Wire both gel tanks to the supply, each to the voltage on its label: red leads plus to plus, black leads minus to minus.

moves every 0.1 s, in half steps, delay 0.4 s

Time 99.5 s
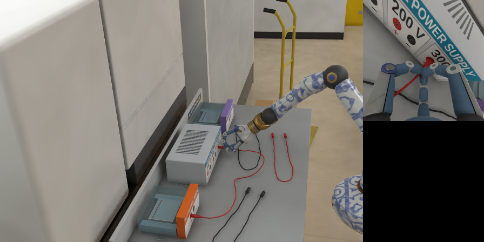C528 R530768683420560503495488599001t500490632i503502628m491506633e639679657

R526484440504534470500t500501500m501500500
R510498431503550482500
R502504430503552490500
R498504434503550492500
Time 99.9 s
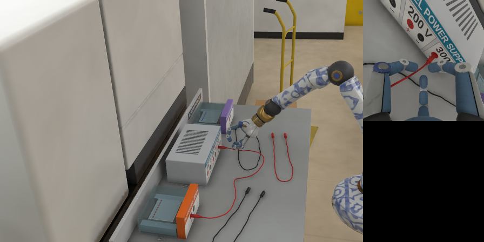C528 R538762680429570502491489599023t500480633i516509632m483510632e638669641

R498504438503550492500
R498500434503554490500
R500498432503558490500
R499496430503558492500
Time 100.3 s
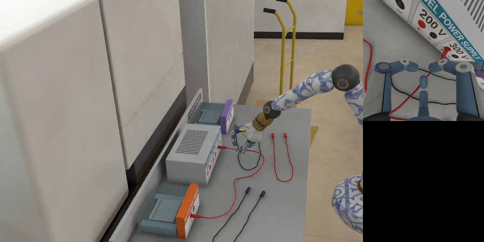C528 R543760665447582523521487597024t500480633i517510632m483510632e633663615

R498498432501556492500
R498502432501556492500
R498504432497556492500
R501504430493556492500
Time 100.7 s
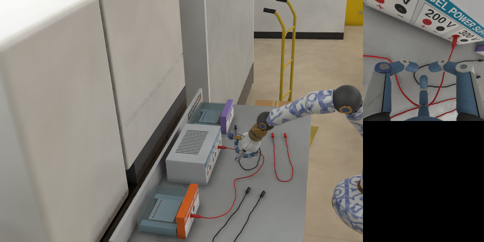C528 R543761653463584538552485584024t500480633i517510632m483510632e625672584

R501508428491554491500
R499516424488554493500
R499526420490550495500
R501536420496542494500
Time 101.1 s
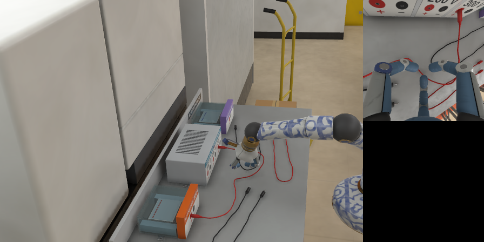C528 R543760637489586550584481551024t500480633i517510632m483510632e619687566

R502536430500532494500
R499532450500522496500
R500520472500512498500
R501508490
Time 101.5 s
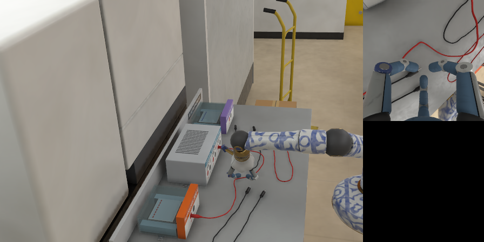C528 R544763620512589543597480515024t500480633i517510632m483510632e612698564

R500502498
R500500500498500500500
hold
R502502506498504500500
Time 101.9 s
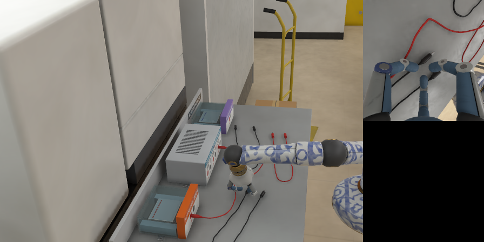C528 R544770608522588542597477497024t500480633i517510632m483510632e609706562

R505508516494510502500
R506514526492516503500
R508518529492518505500
R506522524494514506500
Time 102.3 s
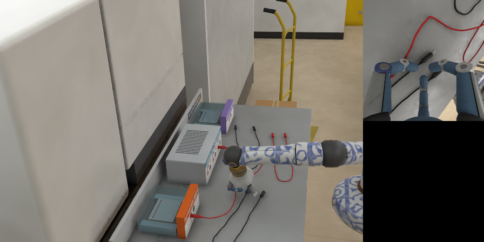C528 R544770608522588541597477497024t500480633i517510632m483510632e609706562

R505524514496508502500
R504522506498504500500
R502518504
R502512502
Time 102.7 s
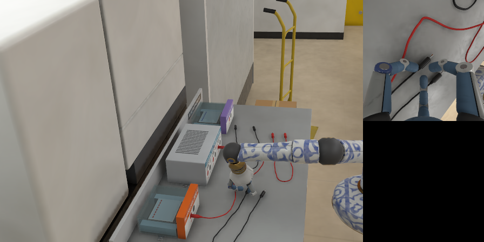C528 R545773612524591534597479488024t500480633i517510632m483510632e607706566

hold
Rt500499501i500500503
Rm499499500
Rt500498501
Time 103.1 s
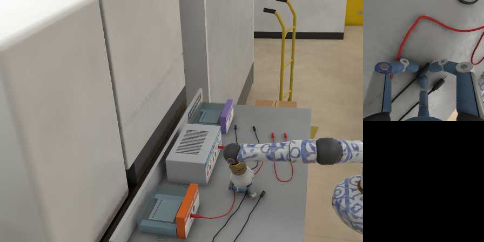C528 R546777614525592531597479485024t500481632i517510631m483510632e606706566

Ri500501504m499499501
hold
Rt500498502
Ri499503505
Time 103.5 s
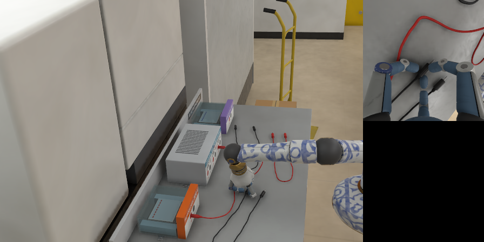C528 R546777614524592531597480484023t500481632i518509631m483511632e606706566

Ri499504504m500499501
Rt500504501i495500502m504497500
R500510500i495500501
R500508498t500505500m505497500
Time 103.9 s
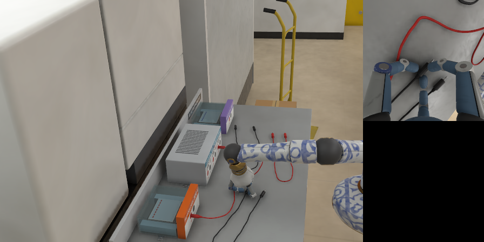C528 R546777614524592532597480485023t500480632i518508631m483510632e606707566

R500508498t500505500i495500501m500500499
hold
R500510500t500500499i496499501
hold
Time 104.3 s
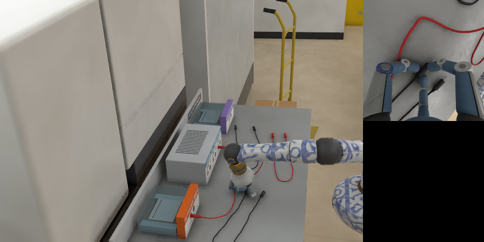C528 R546777615524592532597480485019t500483633i517507632m485509633e606707566

R500508498t500502498i498499500m504498498
Rt500506497i495498498m508495496
Rt500509496i492496496m511493493
R500508500t500508495
hold
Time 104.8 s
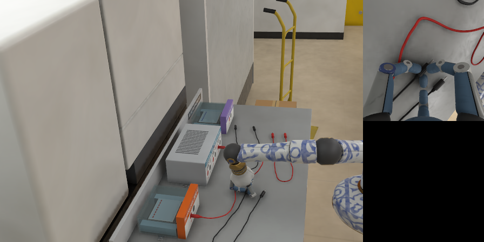C528 R546777615525592532597480484015t500486632i514507630m485509632e606707566

Rm509493494
Rt500507496
hold
R502498500
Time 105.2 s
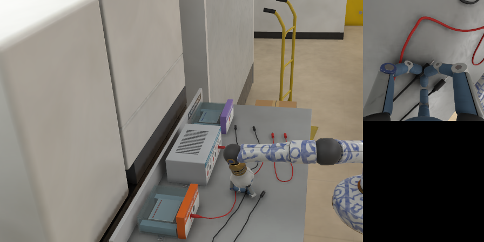C528 R546778614524592531597480485008t500488632i508505626m488509631e606707566

R502486500
R502468500t500507496i500500502m508493494
R500456500t500506497i501501504m506494496
R500456500
R500460500
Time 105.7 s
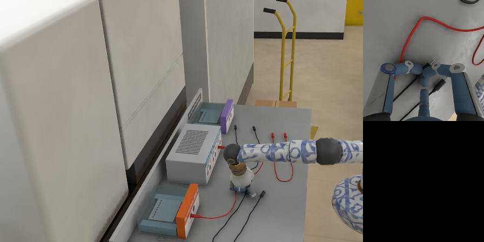C528 R546778614524592531597480485006t500489632i506503625m489509632e606707566

R500472500t500505497i502501503m505494496
Rt500504497i503501503m504495497
Rt500503497i504502503m503496497
Rt500502498i505502503m502496498
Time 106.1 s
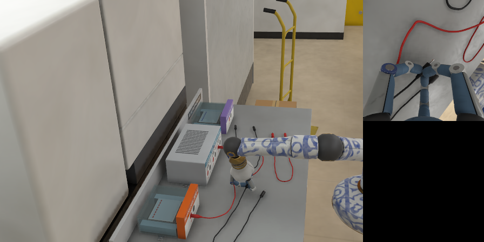C528 R546770614524592531597480485006t500489633i506504627m488510633e607703567

hold
Rt500504497i499499500m505495497
Rt500506496i495498497m507495495
Ri494497496
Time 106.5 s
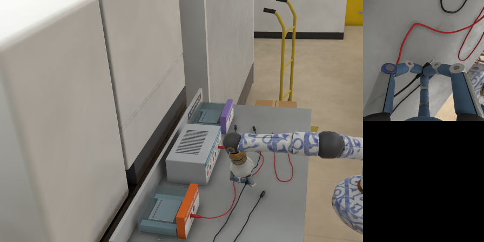C528 R546766614525592531597479485007t500489633i507504628m488510633e608701568

Rt500507496m508495495
Ri498499500
hold
R500498500
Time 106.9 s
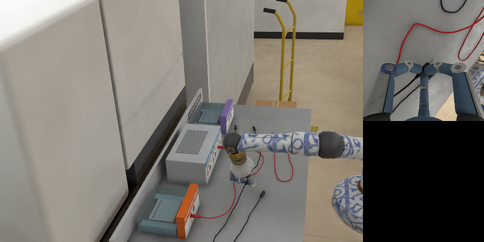C528 R546766614525592531597479485008t500488633i509505629m488509633e608701568

R496496496500494502500i501500501m507493494
R491494489500484504500
R485492479497472508500
R480490471497462510500
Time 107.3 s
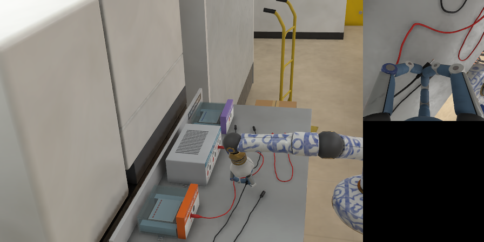C528 R546766614525592531597479485005t500489633i505504627m489510633e608701568

R474486464499454510500
R471486460501450508500i501500502m506493495
R471488460507448508500m506492494
R471492460513448509500
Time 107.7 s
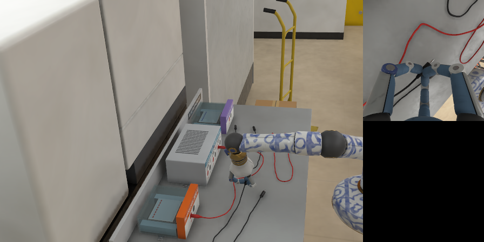C528 R544765612518593533598482496005t500489633i505504627m489510633e610699566

R471494458515448509500m506493495
R471496458517450511500
R471500460515450513500
R471504458509448513500m507492494
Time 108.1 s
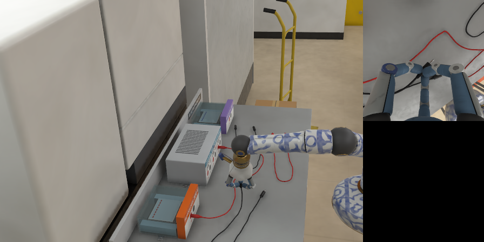C528 R538763605502593537595487528005t500489633i505504627m489510633e617695561

R469506458503448512500t500507495i500500501e529478492
R469508458501448514500i499499500m508491493
R469512458499446514500
R471512460497446512500
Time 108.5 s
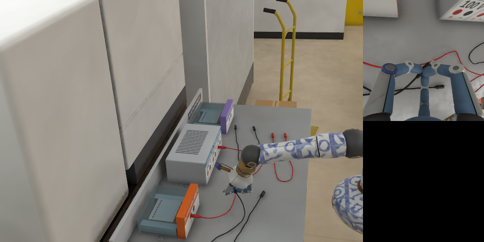C528 R530762595476586544575488565005t500489633i506504627m489510633e624693554

R469512460495446512500
R469512460495446512500
R460512467495452510500
R449510477493460508500i500500501
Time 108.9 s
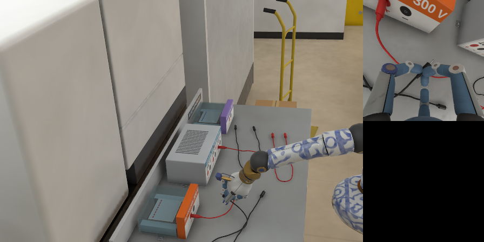C528 R522764585452582531544492589005t500489633i505504627m489510633e629687555

R446506491494474506500
R452502505496488504500
R468502506
Rt500506495i501501502m506492494
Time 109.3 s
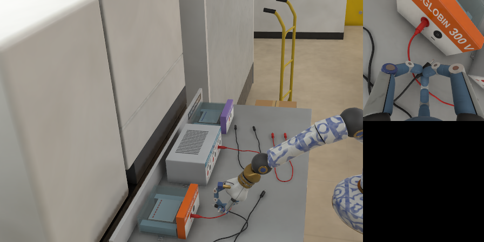C528 R514767576438578508507495600005t500489633i505504627m489510633e624680568

Rt500505496i503501503m505493495
hold
R500500502i502501502
hold
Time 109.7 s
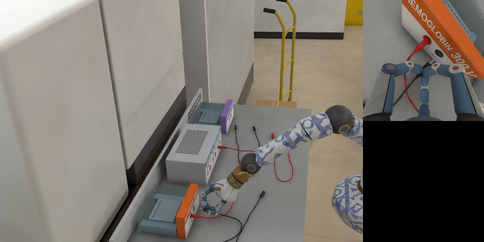C528 R504768575436577499495497600005t500489633i505504627m489510633e616683577

Rt500506495i500500501m506492494
hold
hold
Rm507493494
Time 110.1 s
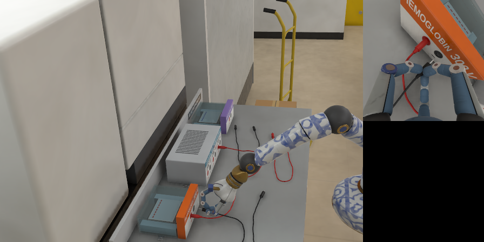C528 R503768576436577498495498600006t500489634i506504628m489510633e616683577

Ri499500500
R496500502496502494500
R490502503493506488500
R488502503495506490500
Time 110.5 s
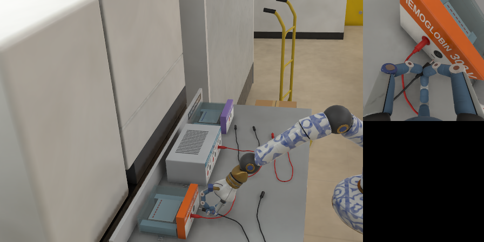C528 R503768576436577498495498600006t500489633i506504628m488509633e616683577

R488498503
R490494503
R490498503
R492500501
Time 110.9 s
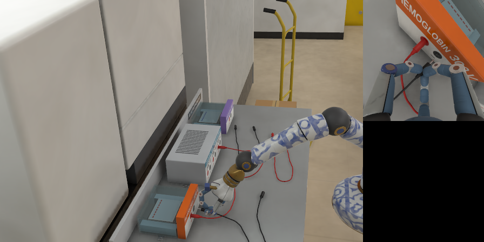C528 R502769576440580497498501600006t500489633i506504627m488509633e614684577

R494502502
R496502502
R498504504
R498504504
